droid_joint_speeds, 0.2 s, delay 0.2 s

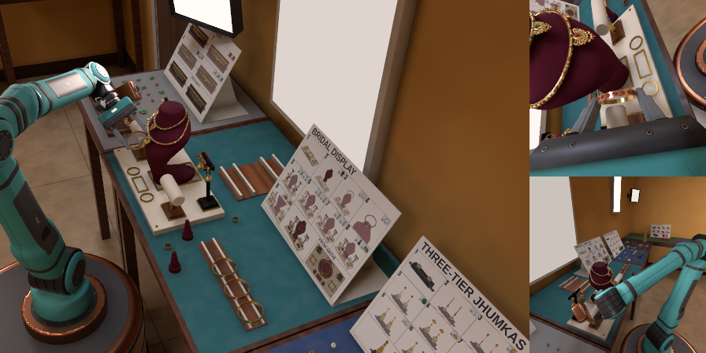R joints -72 -21 128 -44 94 -21, 302 244 123, 58 -47 -66, -81 -30 -50, 63. Camera 473 -1267 1125, 12 79 -60, 99 -11 6

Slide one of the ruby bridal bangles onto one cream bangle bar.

[0.01, 0.01, 0.01, 0.00, -0.02, 0.01, 0.52]
